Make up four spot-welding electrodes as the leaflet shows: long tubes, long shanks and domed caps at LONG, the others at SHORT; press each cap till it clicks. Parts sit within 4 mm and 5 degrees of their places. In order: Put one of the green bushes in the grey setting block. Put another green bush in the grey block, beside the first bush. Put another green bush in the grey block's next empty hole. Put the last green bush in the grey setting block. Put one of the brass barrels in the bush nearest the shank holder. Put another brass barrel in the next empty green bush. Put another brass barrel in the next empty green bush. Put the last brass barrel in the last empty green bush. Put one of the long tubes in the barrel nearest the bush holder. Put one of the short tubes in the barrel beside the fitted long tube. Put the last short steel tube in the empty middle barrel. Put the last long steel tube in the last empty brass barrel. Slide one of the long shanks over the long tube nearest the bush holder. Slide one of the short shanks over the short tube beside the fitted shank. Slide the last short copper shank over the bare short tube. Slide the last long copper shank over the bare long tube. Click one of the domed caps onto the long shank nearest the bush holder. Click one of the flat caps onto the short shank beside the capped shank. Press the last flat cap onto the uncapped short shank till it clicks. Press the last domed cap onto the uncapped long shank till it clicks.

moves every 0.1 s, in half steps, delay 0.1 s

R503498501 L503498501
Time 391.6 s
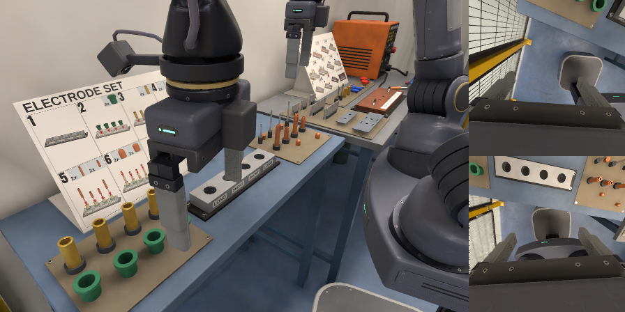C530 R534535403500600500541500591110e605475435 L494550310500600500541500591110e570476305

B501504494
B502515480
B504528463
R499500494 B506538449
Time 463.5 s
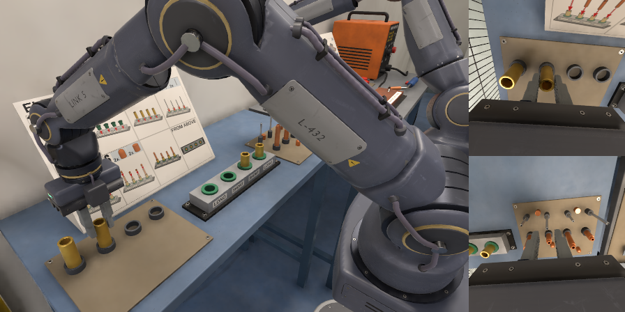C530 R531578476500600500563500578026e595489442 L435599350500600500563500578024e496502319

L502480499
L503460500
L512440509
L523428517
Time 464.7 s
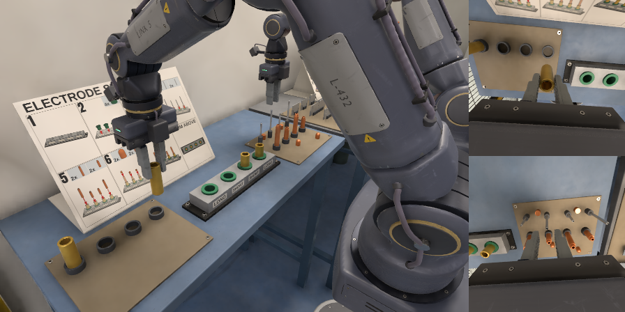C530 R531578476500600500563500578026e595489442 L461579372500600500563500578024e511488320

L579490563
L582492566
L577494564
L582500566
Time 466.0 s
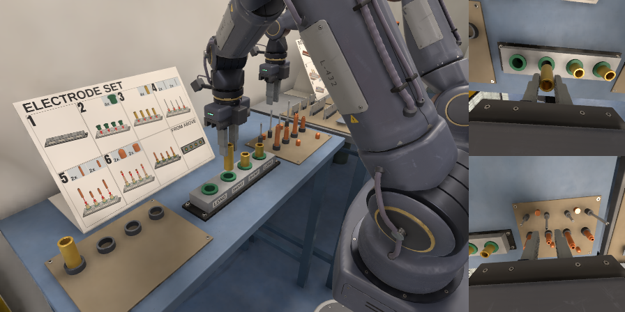C530 R531578476500600500563500578026e595489442 L496584401500600500563500578024e517486337

hold
L500498497
hold
L500498497
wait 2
L502510499
L502522499
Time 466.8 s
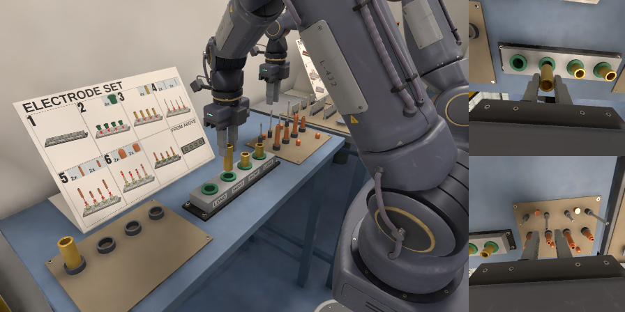C530 R531578476500600500563500578026e595489442 L496584401500600500563500578024e517486337

L502524499
L500516500
L502516499
L502520499
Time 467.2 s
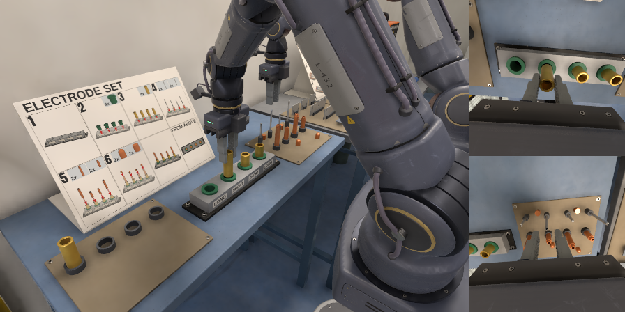C530 R531578476500600500563500578026e595489442 L495590401500600500563500578024e515487339

L502524499
L502526499
L502524499
L502522499
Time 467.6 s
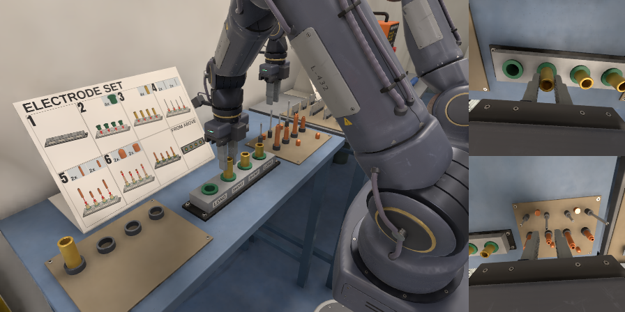C530 R531578476500600500563500578026e595489442 L496595401500600500563500578024e514489341

L502512499
hold
hold
L502498499500500500517
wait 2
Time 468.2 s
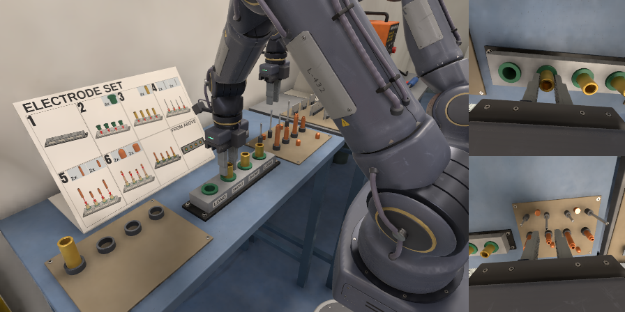C530 R531578476500600500563500578026e595489442 L496598401500600500563500578024e513490343

hold
hold
hold
L500496497
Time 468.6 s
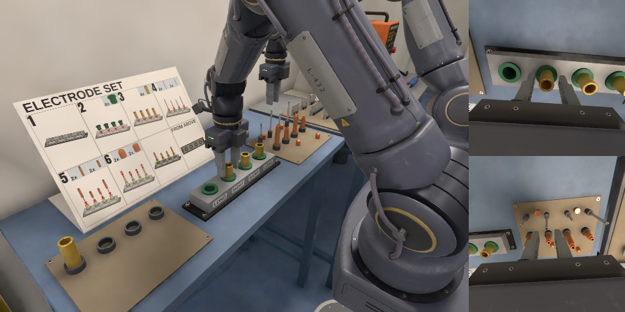C530 R531578476500600500563500578026e595489442 L496598401500600500563500578041e513490343

L500480497
L500460497
L495438494
L486426485
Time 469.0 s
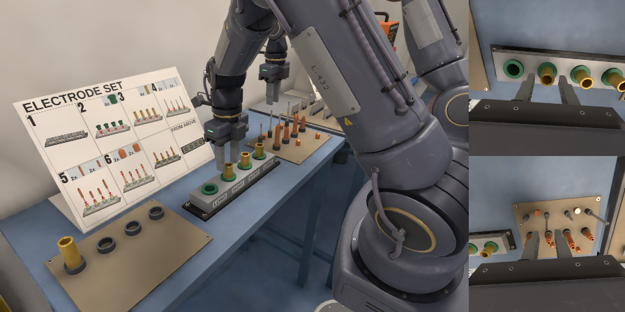C530 R531578476500600500563500578026e595489442 L495592401500600500563500578041e514489340

L470436468
L450456452
L435472439
L427484432
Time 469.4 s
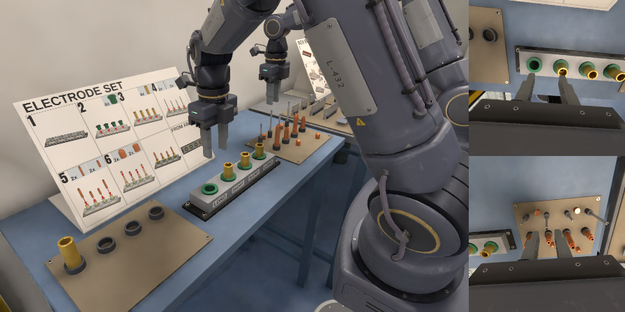C530 R531578476500600500563500578026e595489442 L484579391500600500563500578041e516484329

L425492429
L422496426e481510466
L420498426
L424500428
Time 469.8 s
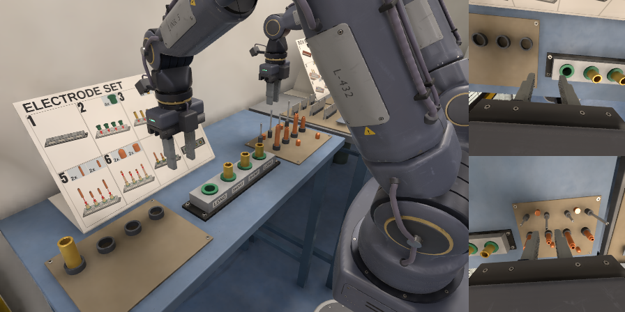C530 R531578476500600500563500578026e595489442 L469578377500600500563500578041e514485323

L422498426
L424498428
L421500427
L422500429
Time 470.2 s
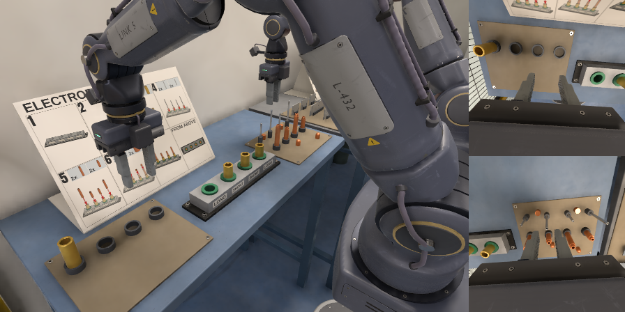C530 R531578476500600500563500578026e595489442 L449578359500600500563500578041e508490317

L421502427
L424508428
L428518430
L433528436
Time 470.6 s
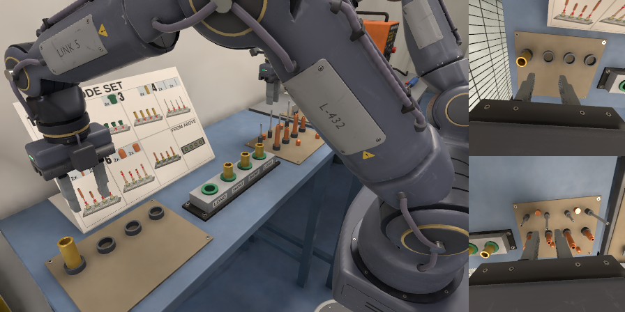C530 R531578476500600500563500578026e595489442 L432581344501600500563500578041e501497315

L454536457
L478536479
L495520494
hold
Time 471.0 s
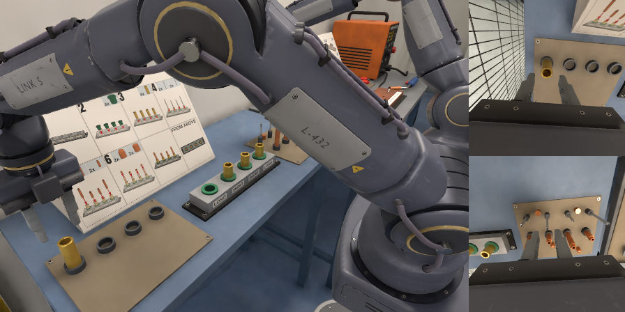C530 R531578476500600500563500578026e595489442 L425588337501600500563500578041e496503314

hold
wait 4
L504496502
hold
L503498500
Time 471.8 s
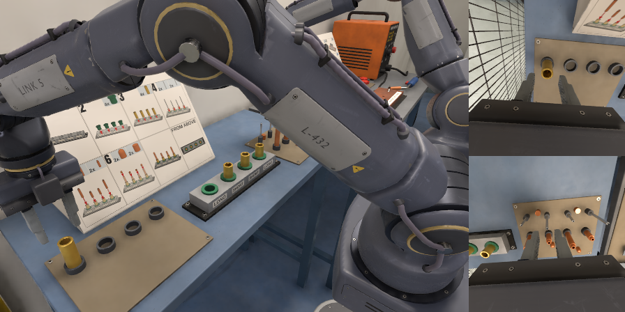C530 R531578476500600500563500578026e595489442 L425587338500600500563500578041e496503315

hold
L502506499
L503516500
L504528499
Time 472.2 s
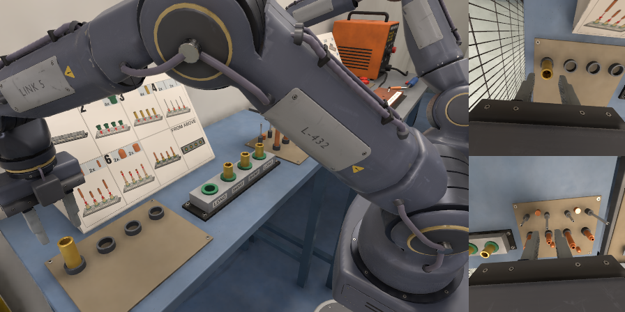C530 R531578476500600500563500578026e595489442 L425589338500600500563500578041e495503315

L504538499
L502538499
L502532499
L503520500
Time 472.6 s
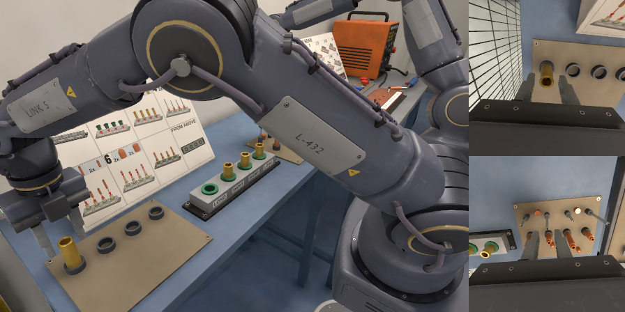C530 R531578476500600500563500578026e595489442 L425597338500600500563500578041e494506315

L503508500
hold
hold
L503496500500500500469
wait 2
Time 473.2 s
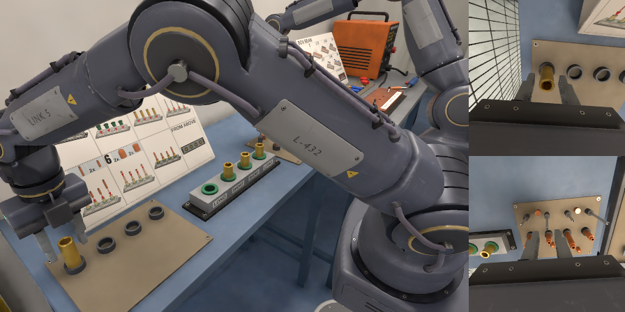C530 R531578476500600500563500578026e595489442 L425599338500600500563500578041e493507315

hold
hold
hold
L503490500
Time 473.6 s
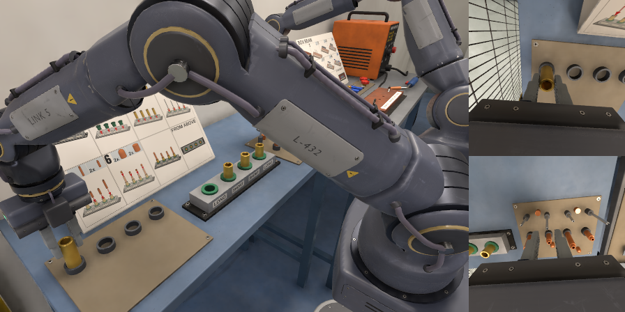C530 R531578476500600500563500578026e595489442 L425599338500600500563500578024e493507315

L503474500
L505450504
L515432509
L529430521
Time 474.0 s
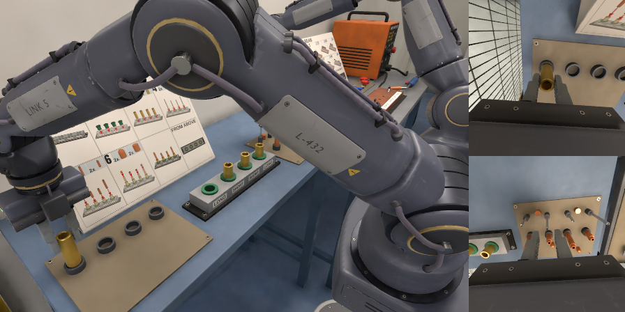C530 R531578476500600500563500578026e595489442 L426594338500600500563500578024e494504315

L545446536
L558460549
L569472556
L575478561e532468503
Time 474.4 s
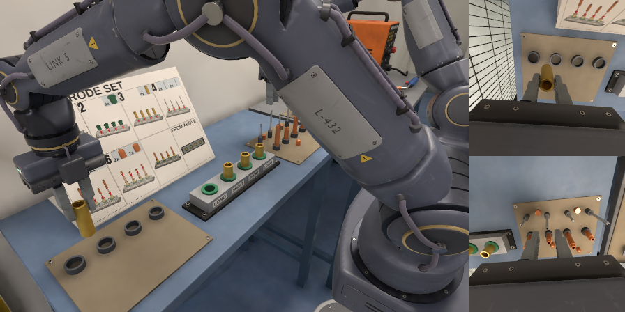C530 R531578476500600500563500578026e595489442 L436581347500600500563500578024e504494316

L579484563
L580488564
L577490564
L577490564
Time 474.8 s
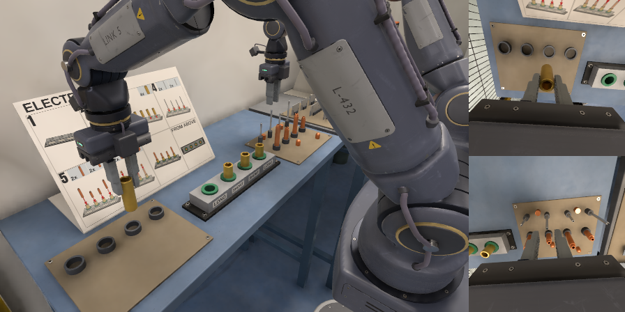C530 R531578476500600500563500578026e595489442 L451579359500600500563500578024e509489317

L580492564
L579492563
L579496563
L576504562
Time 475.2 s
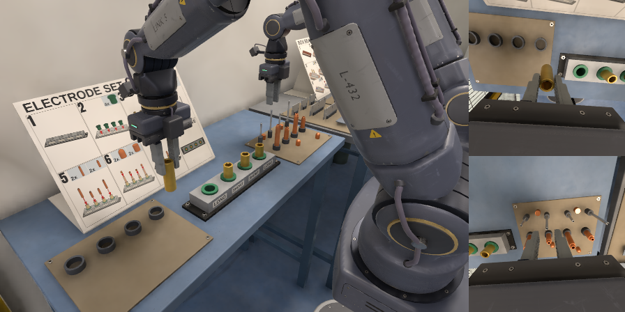C530 R531578476500600500563500578026e595489442 L468578373500600500563500578024e515485320

L575514561
L561522549
L535528526
L516522511
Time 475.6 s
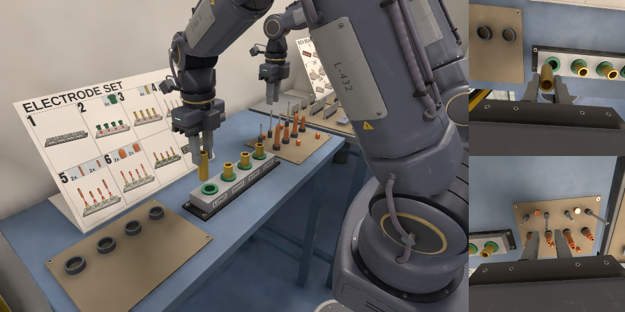C530 R531578476500600500563500578026e595489442 L483581386500600499563500578024e516484326

L507508502
hold
hold
hold
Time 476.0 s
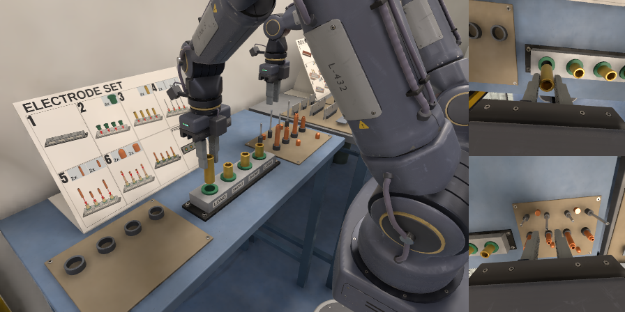C530 R531578476500600500563500578026e595489442 L485584387500600500563500578024e516485328

hold
L500498497
hold
L500498497
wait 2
